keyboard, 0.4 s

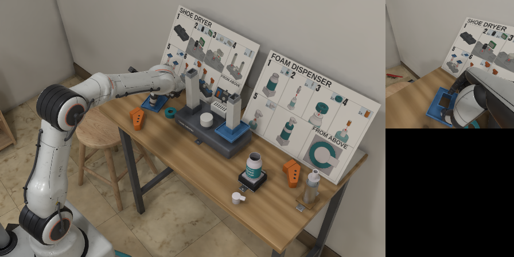R -178 1137 1270, -33 93 16, 44 0 90, 23, tips 21 35 176, 22 97 178, 9 62 95, -14 58 85, -30 58 76. Base. Camera 1966, -2 72 69, 100 3 0

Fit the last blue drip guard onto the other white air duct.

> r16 x15 middle 0 1 -5 ring 0 1 -3 little -1 2 -4
